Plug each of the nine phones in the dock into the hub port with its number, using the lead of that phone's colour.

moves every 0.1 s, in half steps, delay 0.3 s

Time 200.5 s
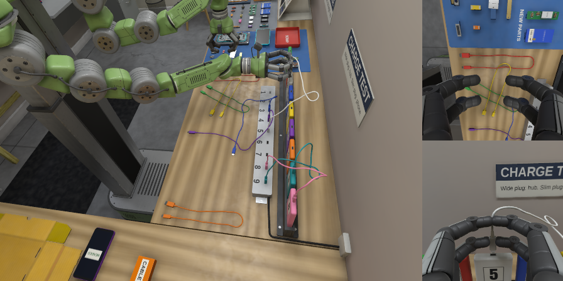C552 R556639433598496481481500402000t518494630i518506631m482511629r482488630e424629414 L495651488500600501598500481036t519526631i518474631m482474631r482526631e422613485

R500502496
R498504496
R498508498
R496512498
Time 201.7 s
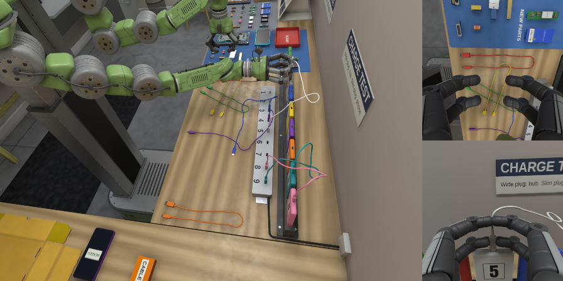C552 R557642433598495481481501402000t518494630i518506631m482512630r482488630e427626415 L495651488501600501598500481036t519526631i518474631m482474631r482526631e422613485

hold
R494528496m500469475r500530476
R494532496
R494534496
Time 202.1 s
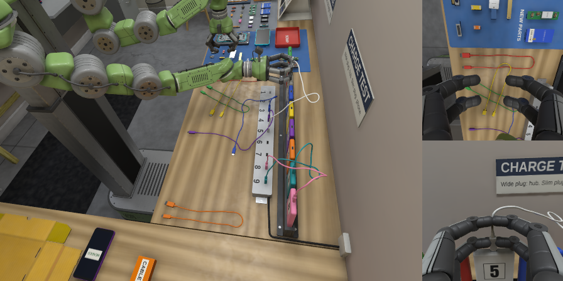C552 R557642433598495481481501402000t518495630i518506631m482511629r482490628e427626415 L495651488501600501598500481036t519526631i518474631m482474631r482526631e422613485

R494536496
R494534496
hold
R492534496
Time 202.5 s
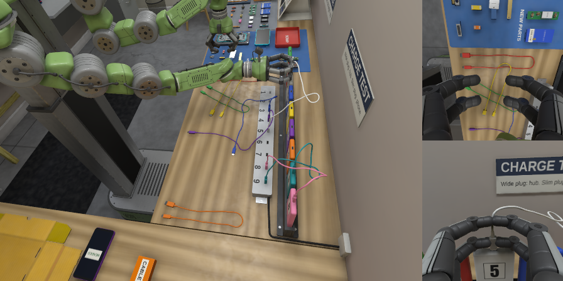C552 R557643433598495481481501402000t518495630i518506631m482511629r482490628e428625415 L495651488501600501598500481036t519526631i518474631m482474631r482526631e422613485

hold
hold
R492520496i500468469
R492508496t500514487i500476479m500477484r500522484
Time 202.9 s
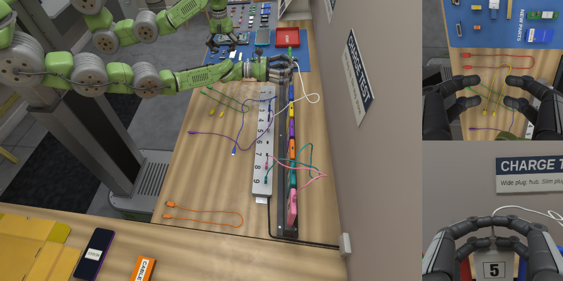C552 R557643433598495481481501402000t518495630i518506631m482511629r482490628e428624415 L495651488501600501598500481036t519526631i518474631m482474631r482526631e422613485

R494502496t500498496i500497493m500495496r500505496
R494496496t500496500i500503499m500498501r500501501
R492494498t500490501i500511501m500505502r500494502
R490490498t500484503i500518502m500512502r500488502
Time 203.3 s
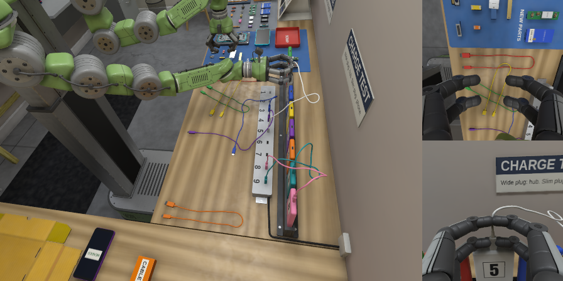C552 R557643433598496481481501402000t518494630i518506631m482511629r482490629e427626415 L495651488500600501598500481036t519526631i518474631m482474631r482526631e422614485

R478488501t500483502i500520501m500519500r500481500
R462488504t500484501i500518501m500519501r500482501
R448488508500500502500t500487505i500517508m500517508r500483508
R442486509502500508500t500489509i500513510m500512510r500488510
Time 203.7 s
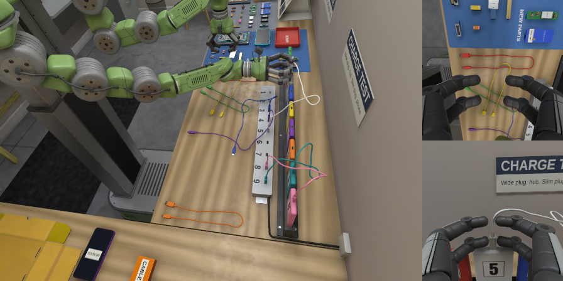C552 R556643433598497481481500402016t518483631i518515631m482516631r482484631e425628414 L495651488500600501598500481036t519526631i518474631m482474631r482526631e422613485

R442490507505500518500m500506508
R448494506507500530500t500497504r500498503
R454496508508500536500
R456496508508500538500
